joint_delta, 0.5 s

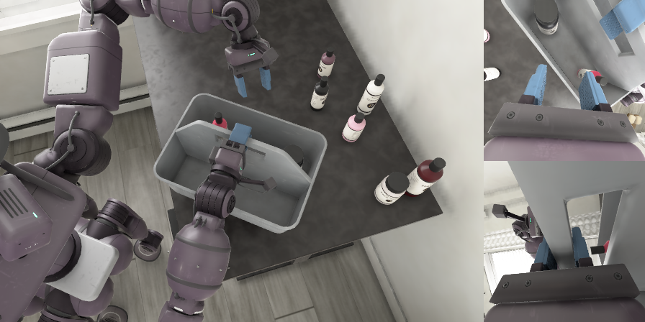R joints 114 6 -58 83 -120 18 100, 567 411 281, -3 100 0, 0 0 -100, 25. L joints 116 136 -74 107 -43 75 -49, 550 534 299, 35 -42 -84, -74 -68 3, 52. Torso joints 80. Camera 732 36 1020, -17 38 -91, 93 37 -2

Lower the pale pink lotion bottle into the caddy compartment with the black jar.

R501502495500498492505475 L408349546324388444656500 T501
